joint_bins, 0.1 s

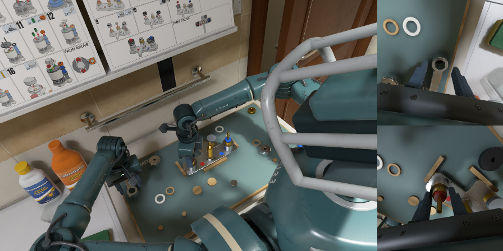R joints 93 -2 -104 73 -84 77 -155, 456 80 911, 0 0 -100, 76 -65 0, 36. L joints 85 57 -94 96 -94 82 36, 479 304 904, 0 0 -100, 7 100 0, 50. Torso joints 397. Base. Camera -57 310 1661, 63 -29 -72, -50 -86 -9

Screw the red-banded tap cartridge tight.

128 128 128 128 128 128 128 83 128 128 128 128 128 128 128 115 128 128 128 128
